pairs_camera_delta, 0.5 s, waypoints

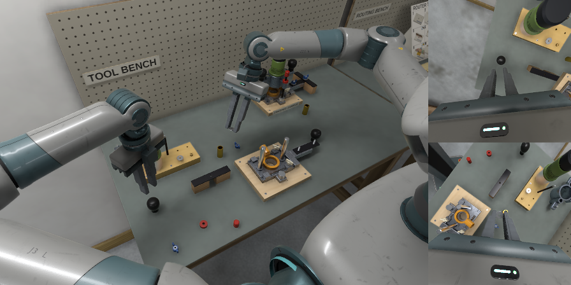R 60 -53 900, -23 83 51, -83 -44 34, 20. L -177 115 747, -1 70 71, 56 -59 59, 20. Base. Camera 761, 0 -70 -71

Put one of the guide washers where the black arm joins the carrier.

R: position x=+189 y=+1 z=-1 rotation rx=+12.4 ry=-1.7 rz=-14.6 grip=-20 | L: position x=+0 y=+0 z=+0 | base forward=+0 left=+0 turn_left=+0.0
